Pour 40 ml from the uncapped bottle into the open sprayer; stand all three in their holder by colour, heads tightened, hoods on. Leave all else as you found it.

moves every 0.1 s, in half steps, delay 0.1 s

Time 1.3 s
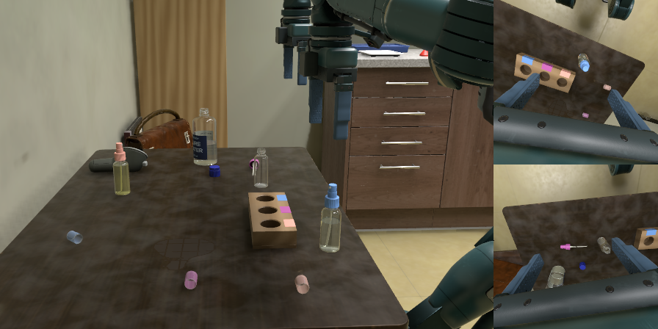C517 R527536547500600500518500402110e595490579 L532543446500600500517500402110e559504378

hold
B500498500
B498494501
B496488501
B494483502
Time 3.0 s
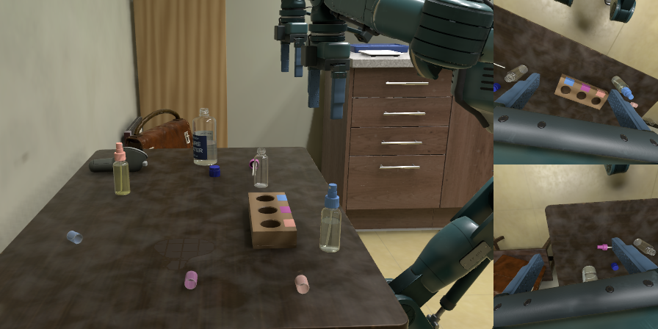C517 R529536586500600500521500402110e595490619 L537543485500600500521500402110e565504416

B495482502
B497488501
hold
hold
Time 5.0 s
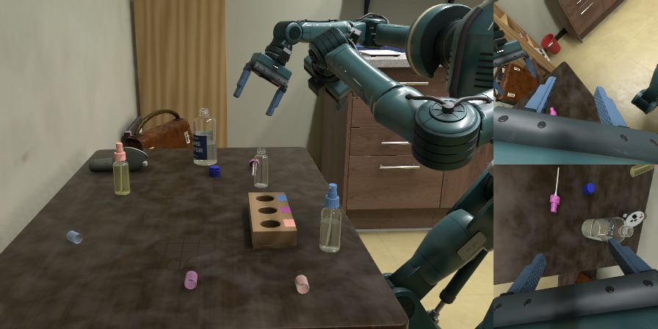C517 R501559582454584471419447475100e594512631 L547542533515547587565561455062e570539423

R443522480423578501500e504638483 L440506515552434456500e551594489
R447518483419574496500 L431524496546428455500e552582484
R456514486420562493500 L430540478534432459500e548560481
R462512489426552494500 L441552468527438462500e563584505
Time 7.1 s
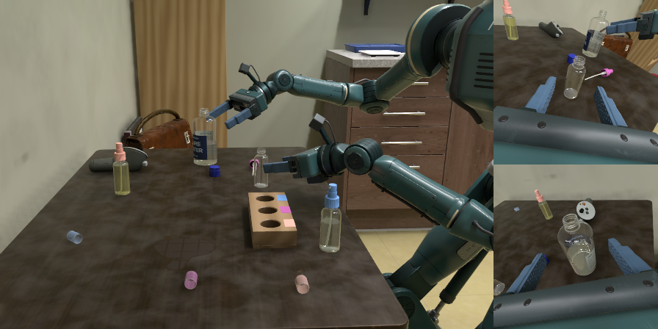C517 R478569575422543455450499586100e593558617 L514578517426525562564500577062e613588441

R450528475502500500500 L464518529500500502500
R458522476 L475514522
R471514482 L484510512
R482510490 L493504507
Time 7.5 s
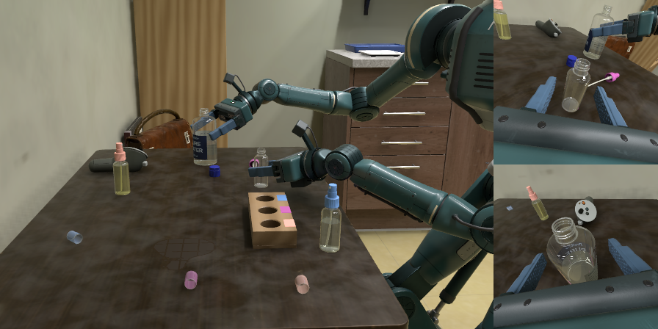C517 R469575570422544455449498586100e584562610 L507582523425524562564500577062e607585446

R489506495 L496502503
hold
L500500500
R502500502500500500460 L500500500500500500460
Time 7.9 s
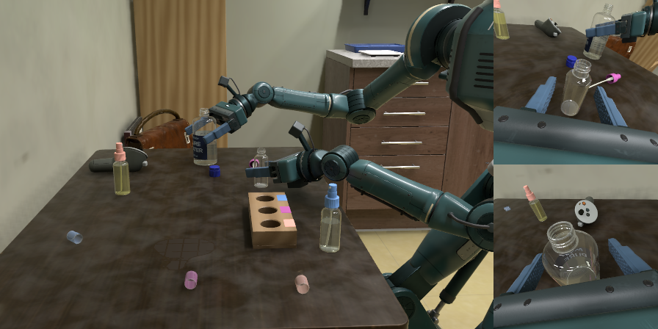C517 R466577568422544455449498586100e581563607 L505583524425524562564500577062e606585447

R500500502500500500460
R500500500500500500460
R500500500500500500465
hold
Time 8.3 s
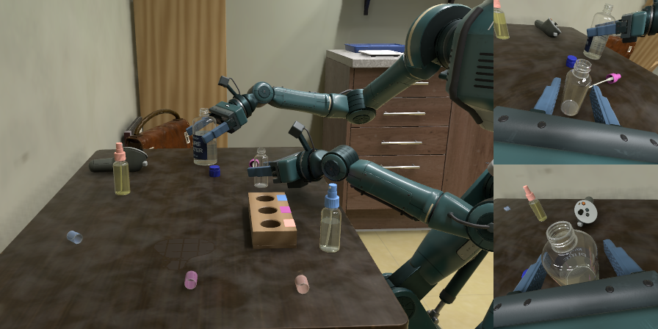C517 R466577569422544455449498586081e581563607 L505583524425524562564500577043e606585447

hold
hold
hold
hold
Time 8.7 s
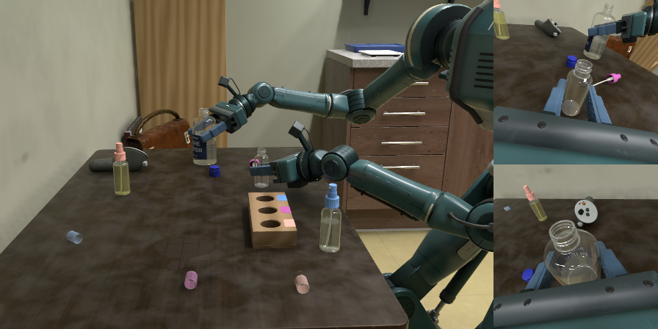C517 R466577569422544455449498586062e581563607 L505583524425524562564500577032e606585447

hold
R500490500500500500490 L500492500
R500480498 L502480498
R503464492502498502500 L501464492500500498500
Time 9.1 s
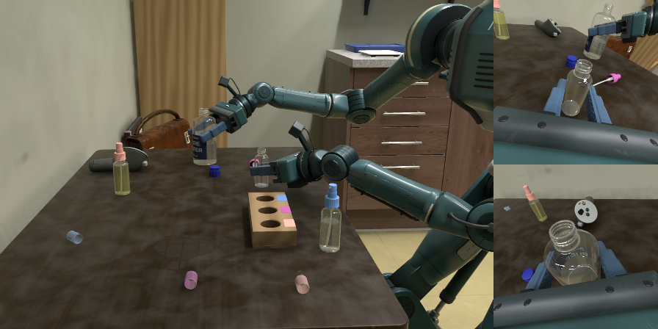C517 R466577569422544455449499586062e581563608 L505583524425524562564500577032e606585447

R507456481507496505500 L502456484497500496500
R513454464513490508500 L505452463495502491500
R516456443520486513500 L508454444494504487500
R521462424527480516500 L509458426491506483500
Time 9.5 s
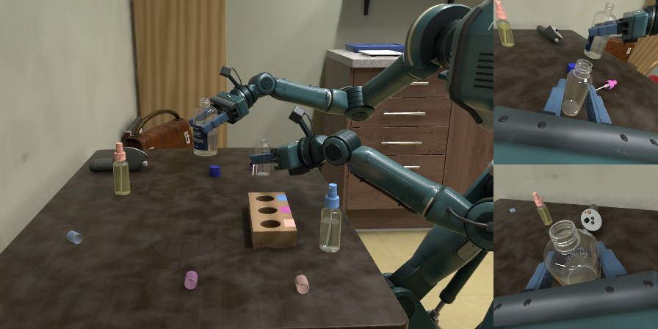C517 R467569565422544455447493584062e580561609 L506574521427528562564499577032e604584445

R526470411529478520500e483494492 L512462415489508481500
R527470407531476522500 L513462409489508479500
R529470405533476521500 L513462409489508479500
R529472405533476521500 L513462409487506480500
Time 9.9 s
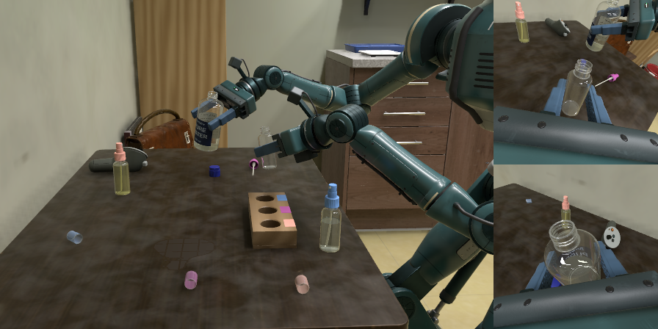C517 R472562547424543452437469572062e577560607 L509566504434541563568496574032e599579431

R529472405533474521500 L513462407487506480500
R527472409533474521500 L513464411489506479500
R527472409531476522500e461492467 L512466417491508479500
R527472407531476522500e458490462 L511472434491506483500
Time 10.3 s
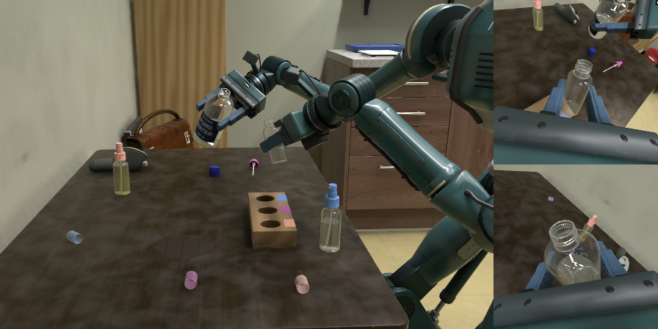C517 R477556528426544449433444549062e570560601 L512558485444555562570492571032e594571418

R527472407533476521500e455488456 L509480448492504489500
R527472409533476519500e455486452 L504490471495502495500
R529472407533476521500e454482448 L500496488
R527472409531476522500e454478444 L500498498500500498500
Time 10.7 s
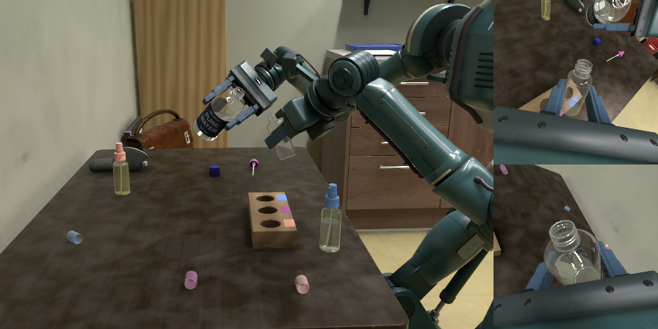C517 R482551508429546447436426522062e561557592 L513554474451563560572490569032e592566411

R527474409531476522500e455476442
R524476416531478520500
R521476424527480518500
R516482445520486513500
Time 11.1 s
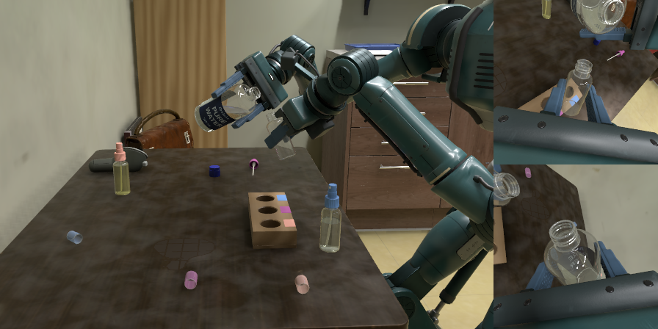C517 R488545487431548446448415490062e550552577 L513554474452563560572489569032e591565411

R513488464513490508500
R506494483
R503498493502498502500
hold
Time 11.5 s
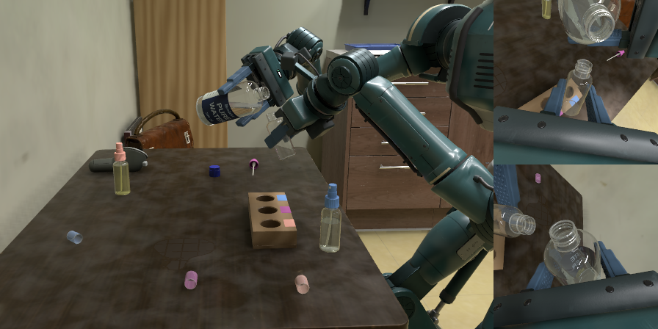C517 R490542481432550446453414480062e548550573 L513554474452563560572489569032e591565411

hold
hold
hold
hold
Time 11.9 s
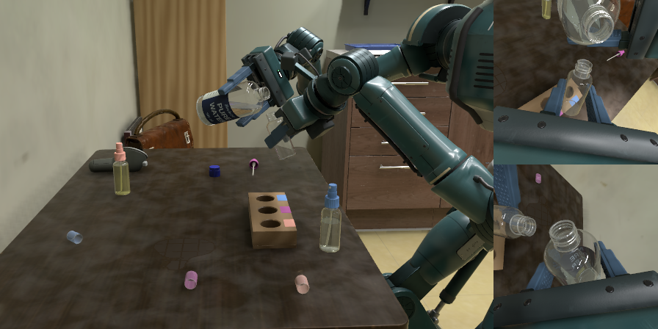C517 R490542480432549446454414479062e548550573 L513554474452563560572489569032e591565411

hold
hold
hold
hold
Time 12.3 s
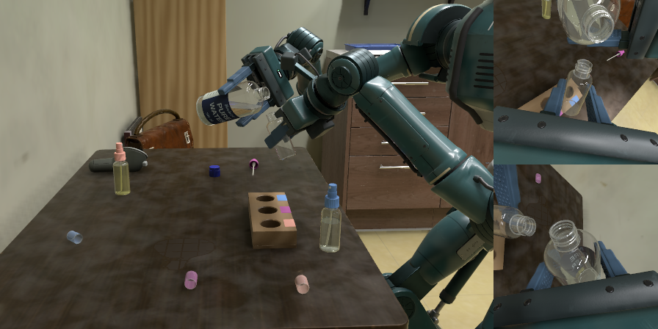C517 R490542480432549446454414479062e548550573 L513554474452563560572489569032e591565411

R500500500502500502500
R500500500503500504500
R500500498503500506500
R502502500505500507500
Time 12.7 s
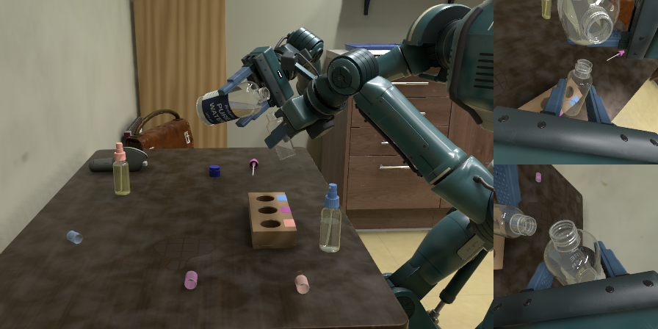C517 R490543480432549446454414479062e548550573 L513554474452563560572489569032e591565411

R502504500505500509500
R502504500506500511500
R502504498506500511500
R502502498505500509500
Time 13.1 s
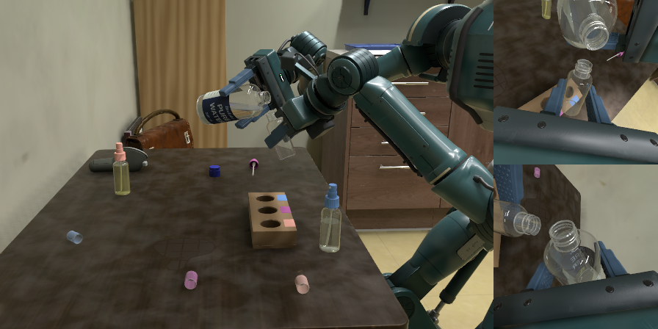C517 R490543480429547448460412476062e548550573 L513554474452563560572489569032e591565411

R502502498505500509500
R502504500505500509500
R500504500505500507500
hold
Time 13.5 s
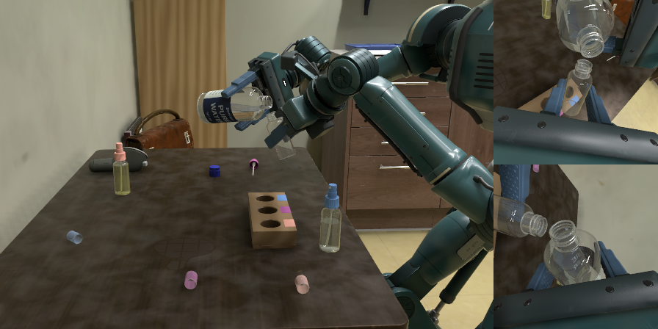C517 R491544480425544450467410471062e549551573 L513554474452563560572489569032e591565411

hold
hold
hold
hold
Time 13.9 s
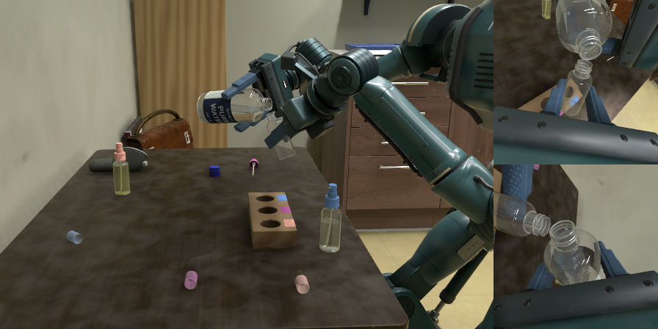C517 R490544480425544450467410471062e549551573 L513554474452563560572489569032e591565411

hold
hold
hold
R500500500500500502500
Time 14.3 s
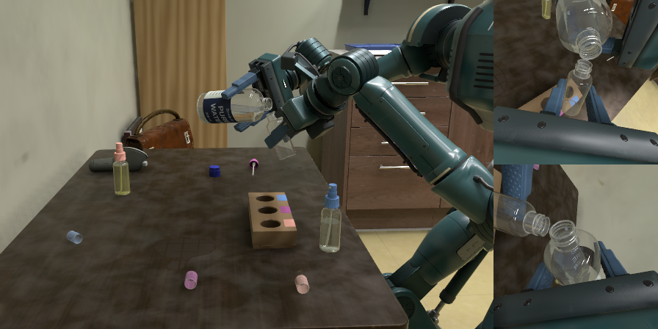C517 R490544480425544450467410471062e549551573 L513554474452563560572489569032e591565411

Re499494504
R500502502503500504500
R500500502505500505500
R500502500505500505500
